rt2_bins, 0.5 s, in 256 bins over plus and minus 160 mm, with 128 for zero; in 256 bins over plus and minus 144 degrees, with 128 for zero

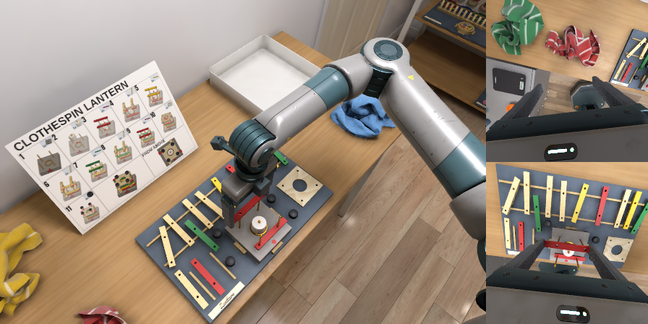R 555 -266 133, 0 0 -100, -39 -92 0, 114. L 677 244 304, 0 0 -100, 0 -100 0, 128. Base. Camera 444 99 898, 18 -52 -83, -93 -37 3

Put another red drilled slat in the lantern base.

0 127 128 117 128 128 128 48 128 128 128 128 128 128 0 128 128 128
